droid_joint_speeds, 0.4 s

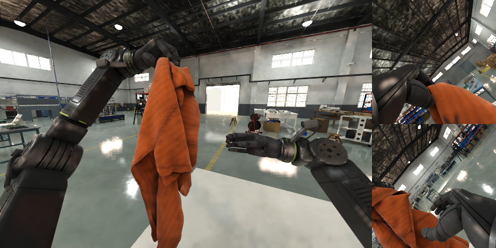R joints 75 10 -33 77 118 -64 53, 495 80 1315, -70 71 6, 71 70 -2, 36, tips 12 15 104, 18 64 105, 4 63 105, -10 65 102, -23 66 92. L joints -49 127 106 64 165 -74 -34, 411 224 1511, 12 -81 -57, -8 56 -82, 0, tips 14 -32 105, 19 -44 106, 4 -42 106, -10 -38 103, -24 -40 92. Torso joints 696. Base. Head 28 10. Camera 137 46 1423, 87 46 -18, 47 -88 0

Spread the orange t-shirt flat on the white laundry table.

[0.09, -0.06, -0.11, -0.09, 0.11, -0.03, -0.11, 0.56, 0.000, 0.000, 0.000, 0.000, 0.000, 0.000, 0.000, 0.000, 0.000, 0.000, 0.000, 0.000, 0.000, 0.000, 0.000, 0.00, 0.01, 0.00, 0.00, 0.00, 0.00, 0.00, 1.00, 0.000, 0.000, 0.000, 0.000, 0.000, 0.000, 0.000, 0.000, 0.000, 0.000, 0.000, 0.000, 0.000, 0.000, 0.000, 0.000, 0.000, 0.000, 0.000, 0.00, 0.00]
